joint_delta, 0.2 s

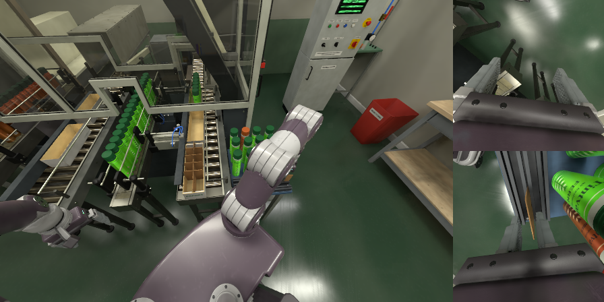R joints 87 35 35 86 -4 23 46, 77 -588 153, -3 -2 -100, 78 -63 -1, 28. L joints 4 16 18 109 0 37 -4, 411 213 310, 0 0 -100, 0 100 0, 94. Torso joints 843. Base. Head -45 52. Camera -6 -55 907, 44 -43 -79, -71 -71 0

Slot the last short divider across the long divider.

R500532504478497484503500 B500500500
